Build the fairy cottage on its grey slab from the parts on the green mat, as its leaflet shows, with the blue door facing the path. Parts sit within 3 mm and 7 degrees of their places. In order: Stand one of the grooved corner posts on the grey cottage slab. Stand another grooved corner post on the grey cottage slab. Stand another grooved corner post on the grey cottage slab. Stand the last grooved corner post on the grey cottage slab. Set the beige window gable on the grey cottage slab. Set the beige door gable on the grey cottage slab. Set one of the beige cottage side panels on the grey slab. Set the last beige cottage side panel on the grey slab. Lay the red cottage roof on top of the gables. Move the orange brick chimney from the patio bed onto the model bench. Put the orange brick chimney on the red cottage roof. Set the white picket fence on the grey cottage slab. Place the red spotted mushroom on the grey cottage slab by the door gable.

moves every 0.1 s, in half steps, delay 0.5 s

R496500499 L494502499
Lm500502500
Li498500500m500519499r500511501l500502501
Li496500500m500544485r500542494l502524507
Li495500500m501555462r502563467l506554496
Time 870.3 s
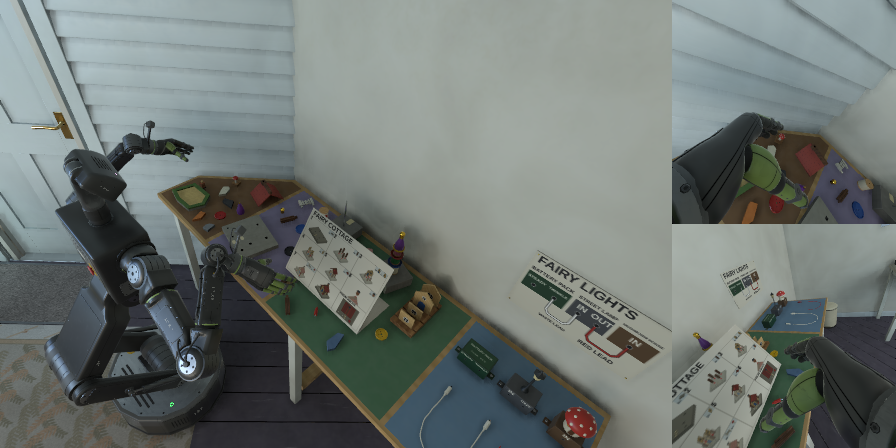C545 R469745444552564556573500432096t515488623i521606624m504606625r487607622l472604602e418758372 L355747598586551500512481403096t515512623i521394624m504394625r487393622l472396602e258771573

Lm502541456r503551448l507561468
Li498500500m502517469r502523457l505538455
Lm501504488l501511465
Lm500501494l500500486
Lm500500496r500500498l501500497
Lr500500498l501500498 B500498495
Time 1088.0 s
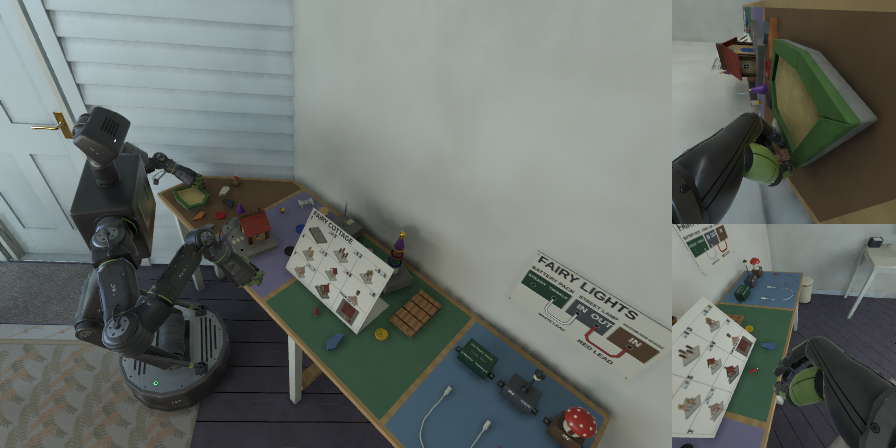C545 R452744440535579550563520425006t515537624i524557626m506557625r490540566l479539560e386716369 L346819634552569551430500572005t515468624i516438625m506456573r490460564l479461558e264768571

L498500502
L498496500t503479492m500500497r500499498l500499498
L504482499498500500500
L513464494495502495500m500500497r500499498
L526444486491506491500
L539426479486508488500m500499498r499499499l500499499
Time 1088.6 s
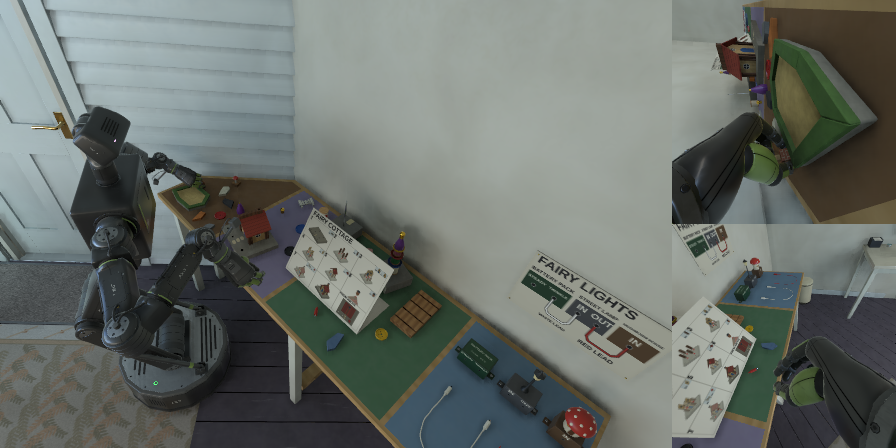C545 R452744440535579550563520425006t515537624i524557626m506557625r490540566l479539560e386716369 L346819634552569551430500572005t515467624i515438625m506456568r490460559l479461554e264768571

L548412475482510483500
L555406472481510481500e510496528
L559404472479510481500r500498499
L559404470479510479500
L557402472479508479500
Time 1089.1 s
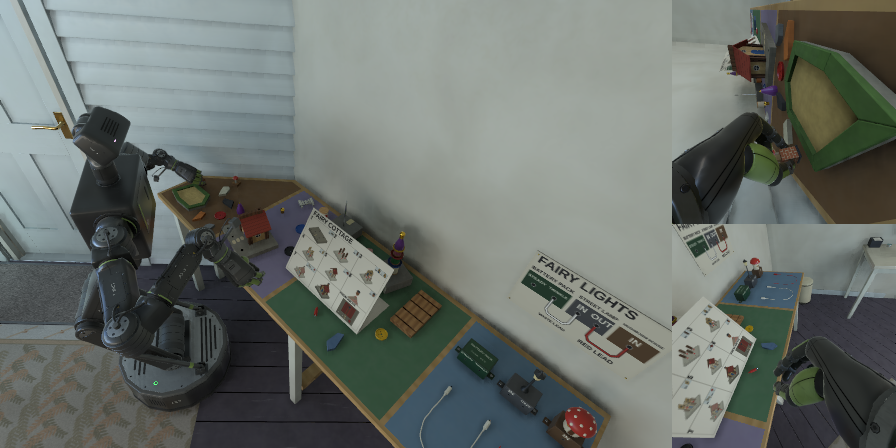C545 R452744440535579550563520425006t515537624i524557626m506557625r490540566l479539560e386716369 L349811632555569547432505573005t515467624i515438625m507456564r491459557l479460552e263766572

L556400474477506478500
L558402478477506478500
L557402480477506478500
L557400480475504478500
L557398482473502478500
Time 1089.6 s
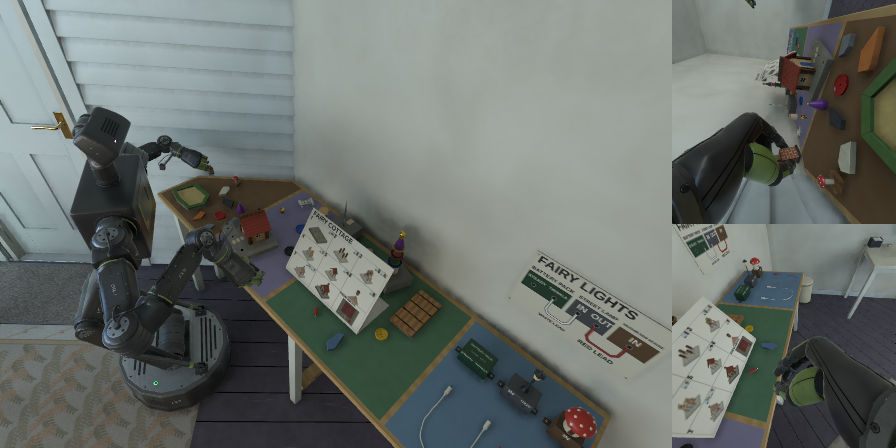C545 R452744440535579550563520425006t515537624i524557626m506557625r490540566l479539560e386716369 L365785624570565530441529575005t515467624i515438625m507455563r490457556l478459551e265764580

L559400486473500478500
L560400489473500480500
L560402492471498480500
L561402495469496479500
L565404499469492479500
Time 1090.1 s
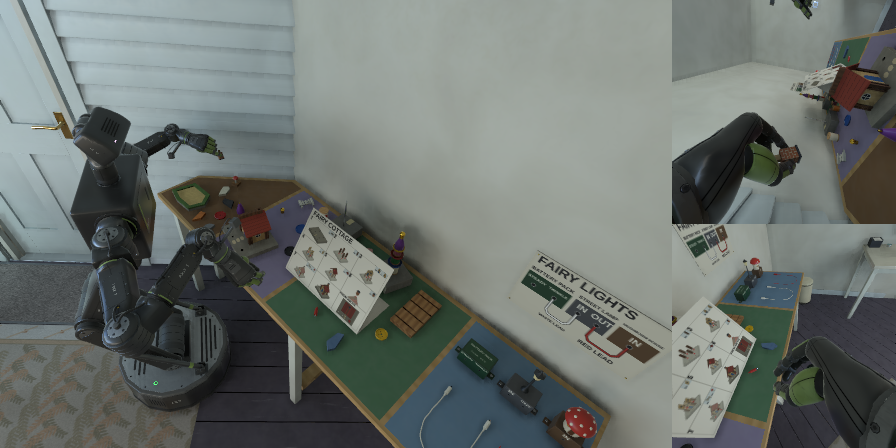C545 R452744440535579550563520425006t515537624i524557626m506557625r490540566l479539560e386716369 L382757617582556513452555569005t515467624i515438625m507455563r490457556l478459551e272763590

L568404504467490479500
L572410508463488478500
L575416513460486480500
L572428517460484484500
L568442518463484489500
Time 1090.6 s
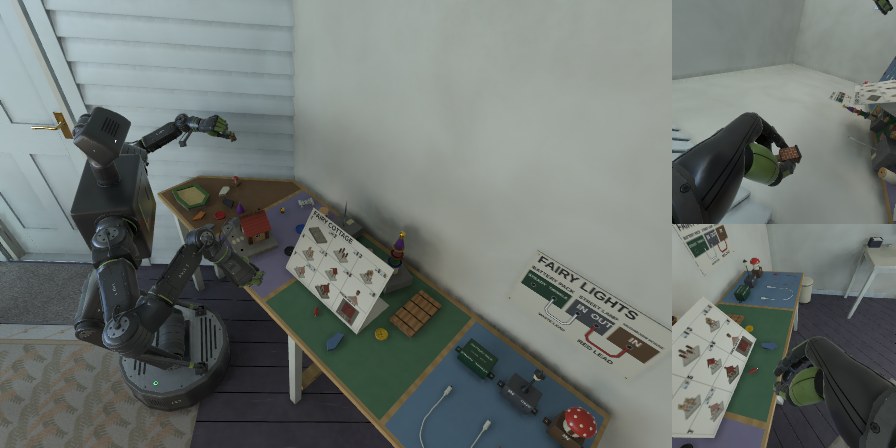C545 R452744440535579550563520425006t515537624i524557626m506557625r490540566l479539560e386716369 L400729614591542501464579550005t515467624i515438625m507455563r490457556l478459551e284759603

L560456517465484491500
L552470516467482491500
L548482519469482493500
L552494520468482497500
L558502517466480499500
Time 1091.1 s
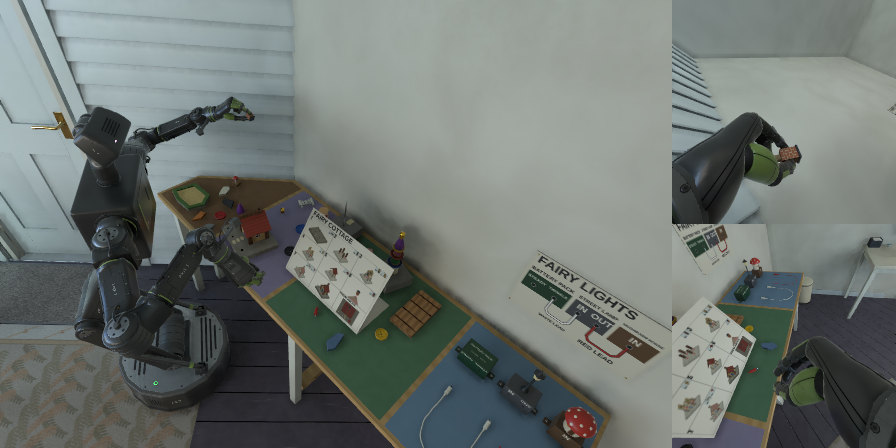C545 R452744440535579550562520424006t515537624i524557626m506557625r490540566l479539560e386716369 L421705615597526499475595516005t516467624i515438625m507455563r490457556l478459551e299747616

L566520507459478502500
L569534498457480506500
L549530495471486506500
L519516497
hold
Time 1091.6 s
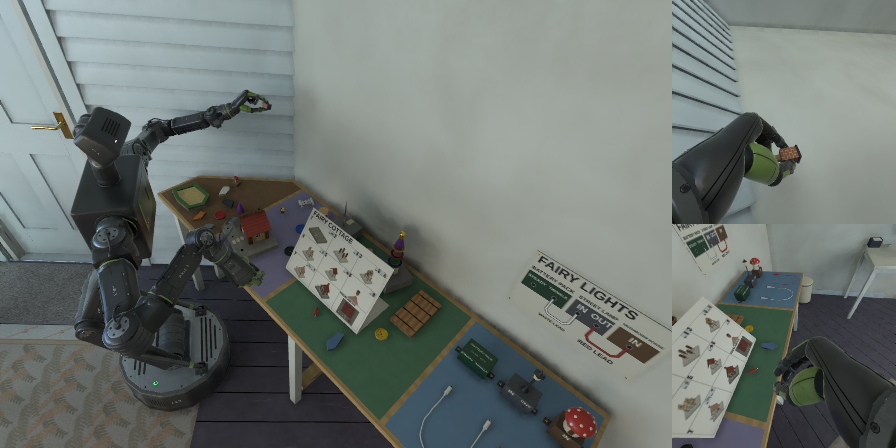C545 R452744440535579550562520424006t515537624i524557626m506557625r490540566l479539560e386716369 L438696619598521507481597483005t516467624i515438625m507455563r490457556l478459551e314738622

hold
hold
hold
L527534492479490505500
L555566480460484510500
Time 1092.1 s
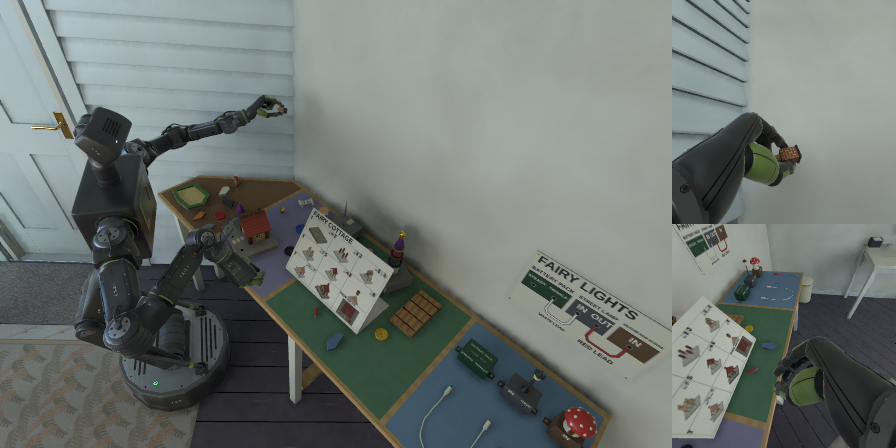C545 R452744440535579550562520425006t515537624i524557626m506557625r490540566l479539560e386716369 L453701620595527514482587454005t516467624i515438625m507455563r490457556l478459551e332743620

L564586461456484514500
L556592451458486514500e598544439
L542592445462488515500e582540439
L533594440465492515500e569538439
L528596433470496514500t501480493i504522492e560538438
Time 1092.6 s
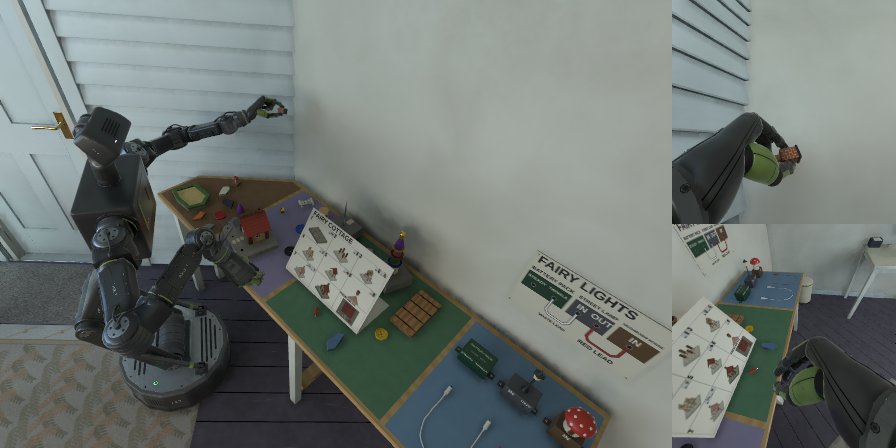C545 R451744440535579550563520425006t515537624i524557626m506557625r490540566l479539560e386716369 L454703620595529515483584449005t516467624i515438625m507455563r490457556l478459551e336744619

L523594427472498514500e551538439
L519590424474500512500e543536440
L514590419476502513500e535534440
L508586416480504513500
L504584416480506511500
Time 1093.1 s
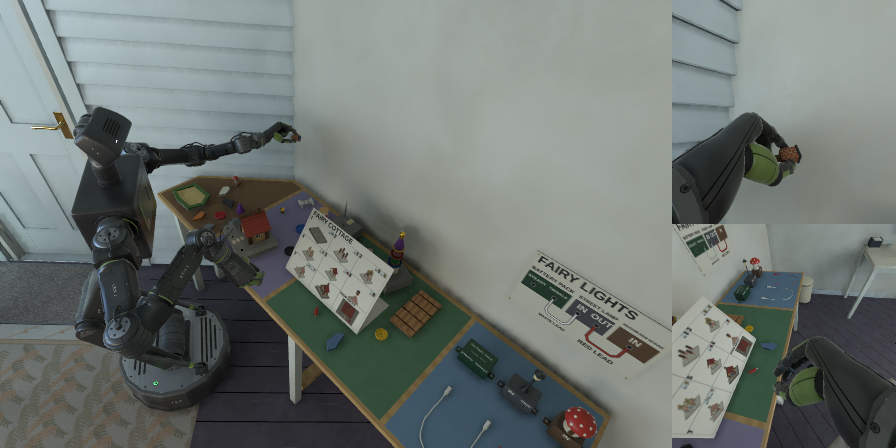C545 R452744440535579550562520424006t515537624i524557626m506557625r490540566l479539560e386716369 L469728605588546512481557420005t516467624i515438625m507455563r490457556l478459551e355756605

L500582415482508510500
L497582411484510510500e516530446
L493578408484510510500e514526447
L489576407487510508500t503480493i503522491e510526447
L485576407487512508500e504526446
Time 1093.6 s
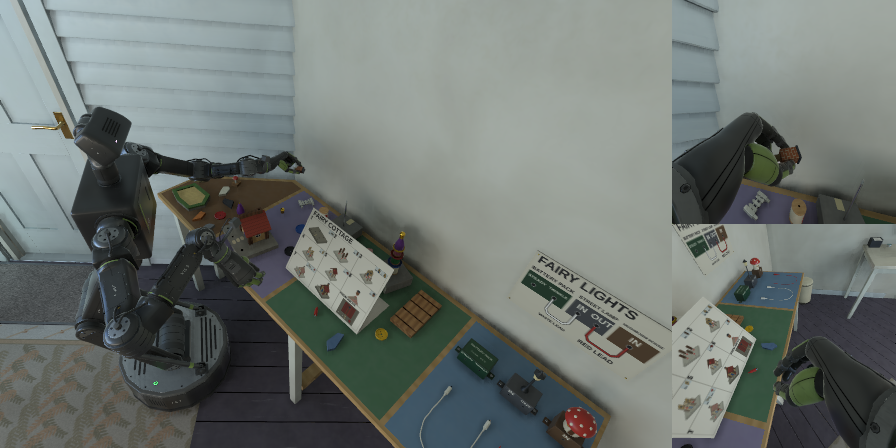C545 R452744440535579550563520425006t515537624i524557626m506557625r490540566l479539560e386716369 L474752583582558499474535410005t515467624i516438626m507455563r490457556l478459551e363767592

L481574406489514508500e502526448
L477572406491514507500e500524447
L475570405491514507500e499524449
L471568405491514507500e497522449
L467568406493516507500e495520451
